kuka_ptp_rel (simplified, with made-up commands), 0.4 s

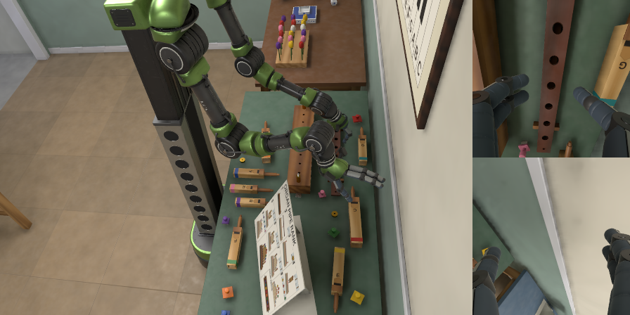R joints 20 11 109 -2 -103 -3, 619 -422 418, 79 -29 -55, 53 -13 84, 126, tips 0 -75 146, 12 74 147, -12 74 147. L joints -20 11 62 -22 -37 -146, 552 74 99, 0 0 -100, 100 0 0, 56, tips 0 37 145, 12 -36 147, -12 -36 147. Torso joints 838. Base. Camera 492 -1175 1481, -21 62 -76, 98 15 -14

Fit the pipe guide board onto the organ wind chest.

R: PTP_REL {A1 0.01, A2 -0.06, A3 0.11, A4 0.01, A5 -0.03, A6 -0.01}
L: PTP_REL {A1 -0.17, A2 2.57, A3 -7.26, A4 -2.61, A5 4.31, A6 2.97}
L: GRIP(56.7)
